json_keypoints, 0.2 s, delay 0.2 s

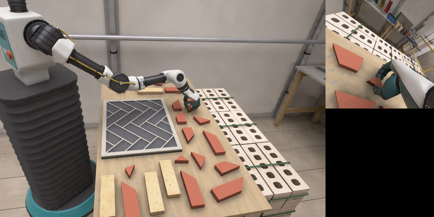R 573 -572 924, 0 0 -100, 65 -76 0, 24, tips 15 26 124, 24 65 126, 6 65 125, -10 40 66, -21 39 60. Base. Camera -359 -1085 1616, 65 50 -57, 65 -75 8
{"arm": {"points": [572.8, -571.5, 1043.8, 558.7, -555.4, 923.7, 587.3, -588.5, 923.8], "thumb": [15.3, 25.9, 124.4], "index": [23.6, 64.5, 125.5], "middle": [6.0, 64.7, 125.3], "ring": [-9.7, 39.9, 66.1], "little": [-21.3, 39.2, 60.0]}, "base": [0.0, 0.0, 0.000]}

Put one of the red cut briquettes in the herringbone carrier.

{"arm": {"points": [572.1, -571.8, 1043.3, 563.9, -562.6, 923.3, 580.7, -582.1, 923.4], "thumb": [16.3, 39.1, 121.7], "index": [22.9, 57.7, 124.0], "middle": [6.0, 58.8, 123.8], "ring": [-9.7, 39.9, 64.1], "little": [-21.3, 39.1, 58.0]}}
